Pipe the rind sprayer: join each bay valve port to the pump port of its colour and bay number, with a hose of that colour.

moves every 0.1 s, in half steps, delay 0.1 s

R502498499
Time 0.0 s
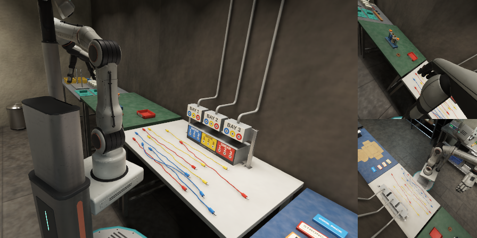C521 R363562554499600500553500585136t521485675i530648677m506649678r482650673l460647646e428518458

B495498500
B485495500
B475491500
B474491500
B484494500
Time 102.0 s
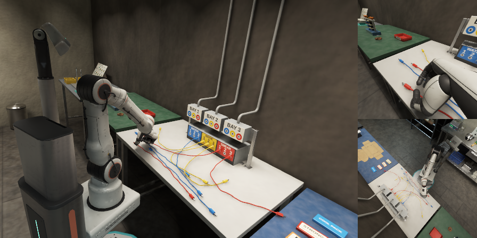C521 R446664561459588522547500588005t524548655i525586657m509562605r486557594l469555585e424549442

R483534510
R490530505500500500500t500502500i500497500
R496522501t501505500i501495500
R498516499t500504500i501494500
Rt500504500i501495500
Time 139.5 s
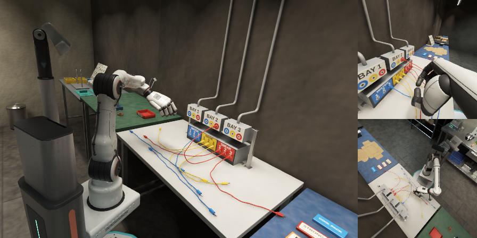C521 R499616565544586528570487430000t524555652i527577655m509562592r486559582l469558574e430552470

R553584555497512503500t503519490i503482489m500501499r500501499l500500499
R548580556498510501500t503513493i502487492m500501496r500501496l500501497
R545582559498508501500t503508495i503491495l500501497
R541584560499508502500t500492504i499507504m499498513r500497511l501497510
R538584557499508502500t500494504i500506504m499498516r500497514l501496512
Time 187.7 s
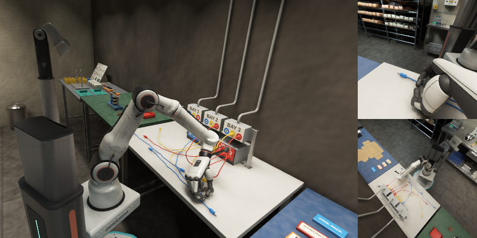C521 R545671445530588464424499435000t525554653i527577655m509562604r486557593l470556584e468560463

Rt500498500i499502500m500500501r500500501
R495500503t500495501i499507501
R493498508t500492501i499510501
R490498514i499508501
R487498517t499495501
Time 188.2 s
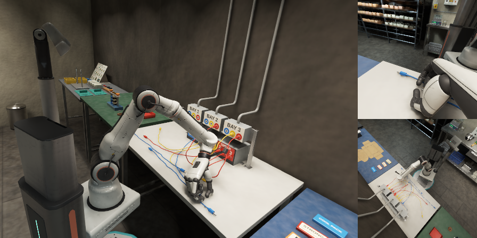C521 R544672446530588464424499435007t525547654i525587656m509562605r486557594l470556584e467560464

R486500521t500498501
R482500526
R479500529
R476500533t499500500
R476502533t499504500i500497500
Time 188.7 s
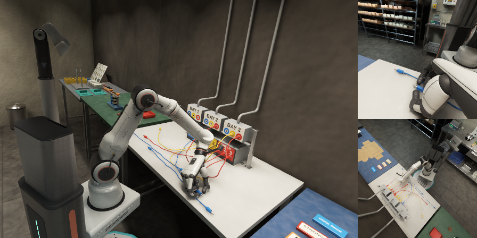C521 R539672454531588464424500435009t525545655i525588657m509562605r486557594l470556584e465560466

R478506531t499506500i500495500
R480508527i500495500
R486508519i501495500
Rt498501501i500496501
R498508499t498501501i500496501
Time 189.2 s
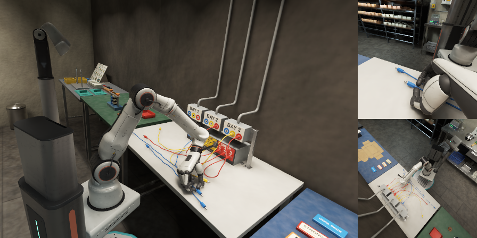C521 R535673460531588464424500435000t526552654i526581656m509562605r486557594l470556584e464560468

Rt498502501i500496501
Rt498503500i500496500
Rt498503500i500495500
Rt498503500i500501500
R501506498t498504500i500501500
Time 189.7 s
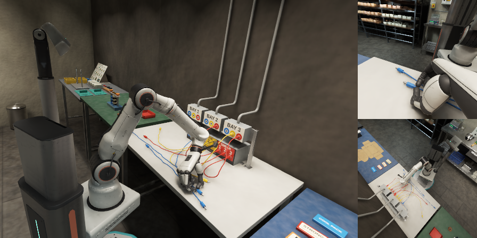C521 R535673460531588464424500435000t526554654i526577656m509561605r486557594l470556584e464559468

R499496498
R499484498t498499500
R502468501t499502498i500496498m500500499r500500499l500500499
R504456507t500503498m500500496r500501496l500500497
R507454512m500500495r500500496l500500496
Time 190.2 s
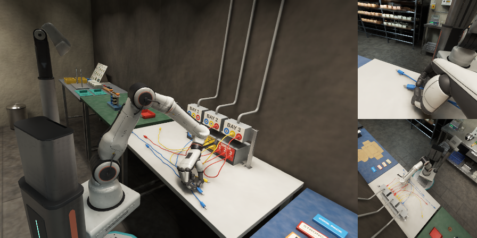C521 R535667461530588464424500435000t525555654i526577656m509562603r486557592l470556583e461558467

R510460515m500500495r500500496l501501496
R507476510m500500496r500501496l501501497
R501492502l500501498
hold
Rm500500498r499501498l500500499
R499496502501498498500
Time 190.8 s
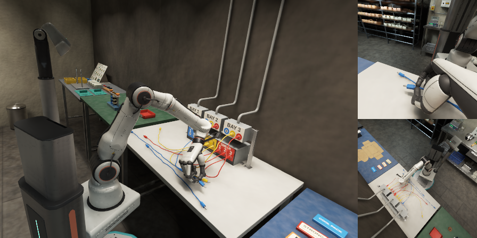C521 R537661463530588464424499435000t525555654i526577656m509562597r486558586l469557578e461558467

R504484509498490499500m499500500r499500500
R509468519496482499500r500500501l501500501
R511452532496476499500m500500502r500500502
R513442541494470498500
R518436547492466498500
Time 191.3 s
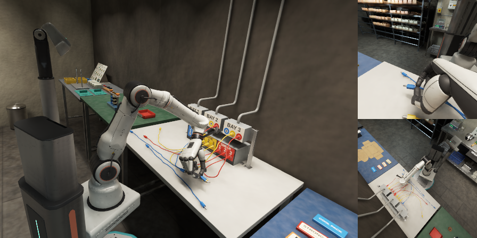C521 R539653469536587467435498424000t525555654i526578656m509562597r486558587l470557579e455556467

R518436551492466498500m500500501l500499501
R518436551494464498500m500500502r500500501
R518440551495464496500
R520442554493464496500r500500501l501500501
R523446557493464496500m500500501
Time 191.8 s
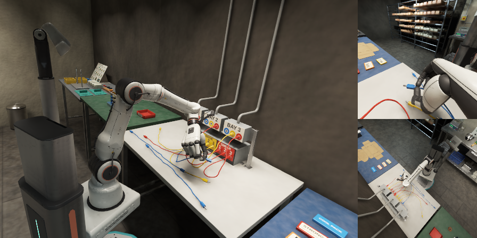C521 R545636483547585476464494407000t525555654i526578656m509561599r486558588l469556580e448554467

R526448555492464498500r500500501
R526450555492462498500
R527458558495464496500
R530462561495464496500
R534466564495462496500
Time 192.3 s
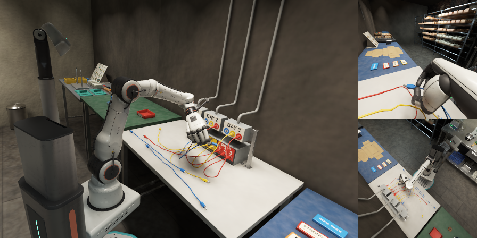C521 R553623500555583488497487401000t525555654i526578656m509561600r486558589l470556581e446553468

R533472566495462496500
R537480567495462496500
R539486566494462498500
R540494564495462496500
R537502559497464497500
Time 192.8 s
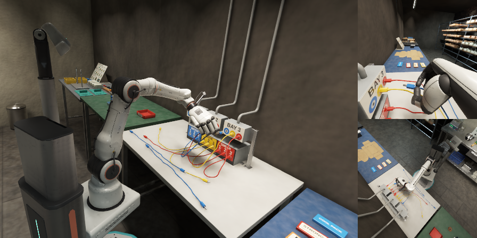C521 R563617519558582502531480407000t525555654i526577656m509561600r486558589l470556581e446554470

R530512548497468497500
R525518534497472497500
R521520523499476498500
R515518513501482498500
R505510504500490500500
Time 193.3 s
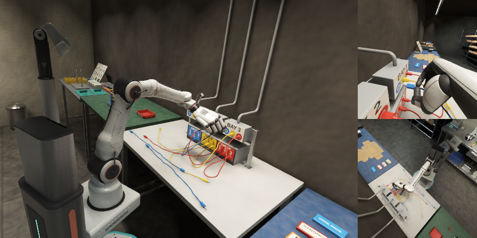C521 R571621530557581513553476419000t525555654i526577656m509561600r486558589l470556581e447554471

hold
hold
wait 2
Rm500501500r500500499l500500499
R500500500m500501499
R501502502
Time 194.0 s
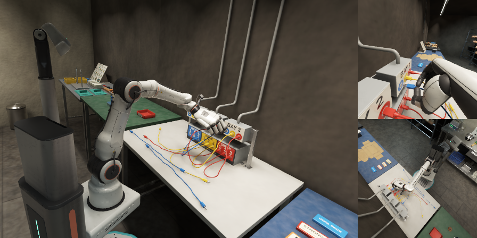C521 R571622531557581515555476420000t525555654i526577656m509562600r486558588l469556580e447554470

R505502506
R510500509
R508498507
R504498501
hold
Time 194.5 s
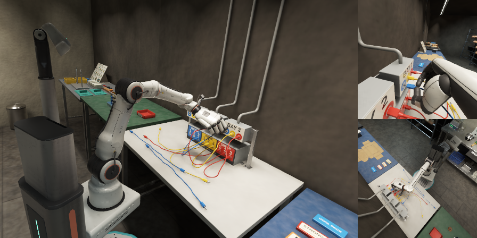C521 R573622533557581515555476420000t525555654i526577656m509562599r486558588l469556580e449555472

hold
hold
R501502498
R502506499
R506504502
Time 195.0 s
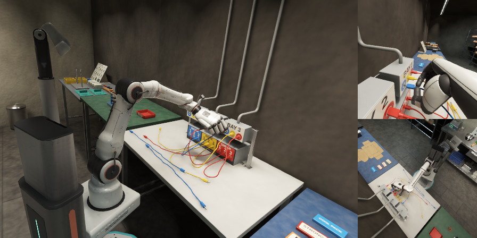C521 R573623533557581515555476420000t525555654i526577656m509562599r486558588l469556580e449555472

R508500507
R514498510
R517496513
R520498516i500496499
R522496519501498498500t502504499i501495499
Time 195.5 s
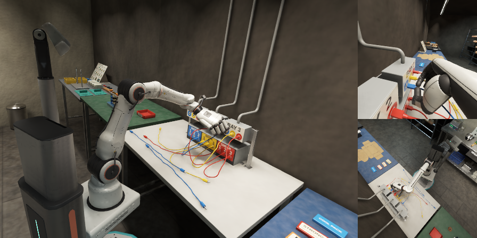C521 R576623534557581515555476420000t523556654i526578656m509562599r486558588l469556580e451557475

R520498518t502505498
Ri501494498
Rt502506498
Rt502506497i501493497r500500499
hold
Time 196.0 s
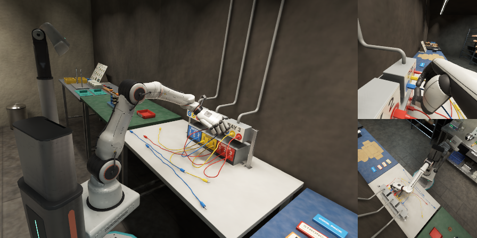C521 R576623535557581515555476420000t523556654i526578655m509562599r486558588l469556580e452557475

Rt502508497i501492497m500500499l501501499
R515498513t502507497
R510498509t502503498i501497498m499500501r500500501l501500501
R505498506t501494500i499505500m499499504r500500503l501499503
R501498502t501489502i499510501m500498505r500498505l501498504
R497492497499500502500t501488502i498511502m500499505l500499503
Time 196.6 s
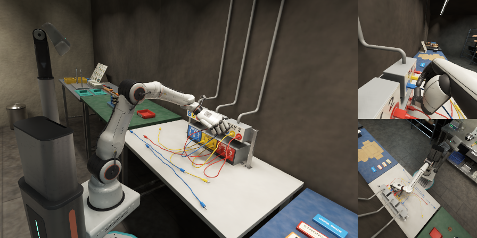C521 R576623535557580515555476420000t524551654i526581654m509561602r486557591l470555582e451557475

R483480487501508502500i498510502m500501503r500500503l500500502
R467470472503516503500t500498500i499503501m500501502l500500502
R444476455505520504500i500499500l500500501
R430490440507524506500t500501500
R424506430507526506500
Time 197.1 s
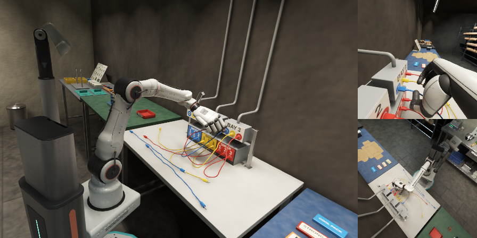C521 R565619526557581511544481412010t524544655i525589657m509561605r486557594l470555585e445554469

R424522426507526506500
R429532423505526506500
R431538422505526506500
R437548421506528508500
R445554424506528508500
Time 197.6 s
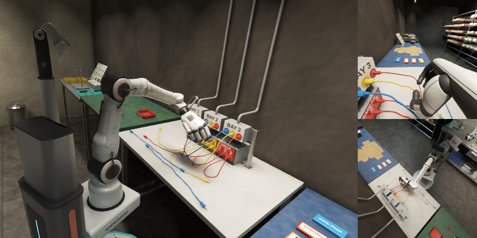C521 R547628506555583503523489403009t524545655i525589657m509561605r486557594l470555585e437550459

R453566426506530508500
R462574431506530508500
R474584438506530508500
R486590446507530506500
R497588460507528506500
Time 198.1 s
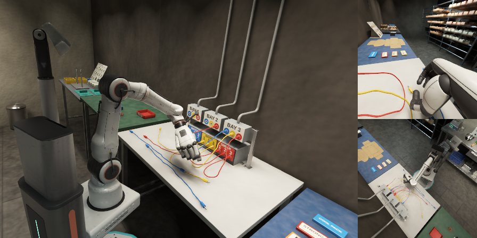C521 R538649488550586495496496400009t524545655i525589657m509561605r486557594l470555585e438550459

R504576472507524506500
R507560483505518506500
R507544490503512505500
R504522495501506502500
hold
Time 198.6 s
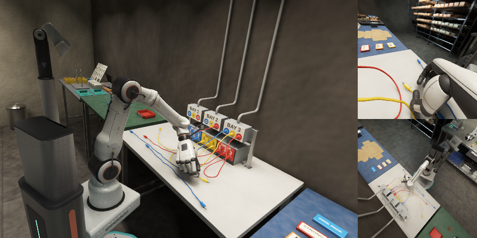C521 R539664483546588491481499402009t524545655i525589657m509561605r486557594l470555585e447553466

hold
hold
R502502499
R515516500
R525532499
